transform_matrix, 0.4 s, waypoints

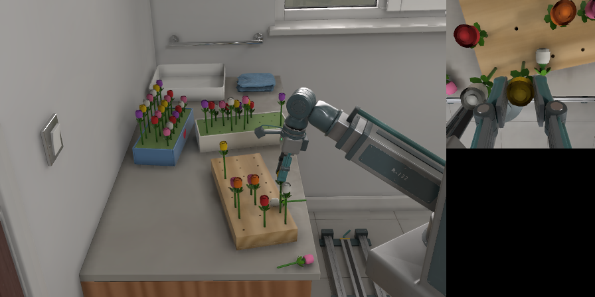R 427 307 196, 10 18 -98, 87 -50 0, 25. Base. Camera -567 1048 983, 76 -42 -49, -50 -87 -3
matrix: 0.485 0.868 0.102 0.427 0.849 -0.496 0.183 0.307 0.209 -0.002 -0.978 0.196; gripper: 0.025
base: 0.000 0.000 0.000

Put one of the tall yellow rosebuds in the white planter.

matrix: 0.485 0.869 0.102 0.461 0.850 -0.495 0.177 0.303 0.205 0.001 -0.979 0.271; gripper: 0.022
